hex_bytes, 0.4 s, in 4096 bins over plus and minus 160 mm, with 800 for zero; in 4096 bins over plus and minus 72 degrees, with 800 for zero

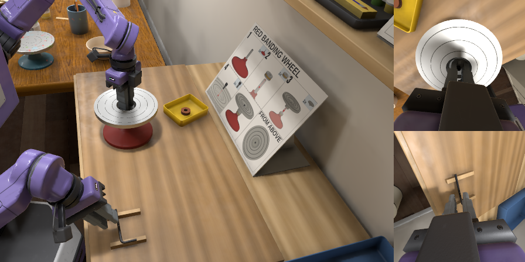R -143 665 432, 48 87 15, 83 -50 26, 17. L -152 606 777, 0 100 0, -47 0 -88, 13. Camera 1551, 6 67 74, 100 -8 0

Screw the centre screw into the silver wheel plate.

800800800800800800D0A7FD8058098038052ACDB5
